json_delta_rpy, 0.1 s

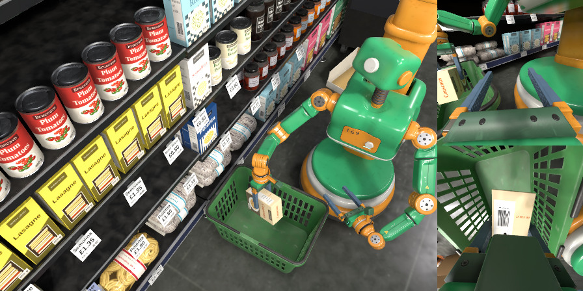R 394 -238 219, 10 15 -98, -97 24 -6, 59. L 244 2 280, -52 -85 -7, -85 52 -4, 80. Camera 1073 68 1501, -50 -38 -78, -55 83 -4

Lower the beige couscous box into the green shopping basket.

{"right": {"position": {"x": -2.4, "y": 0.3, "z": -9.4}, "rotation": {"roll": -3.5, "pitch": 1.5, "yaw": 0.8}, "grip": 0.67}}
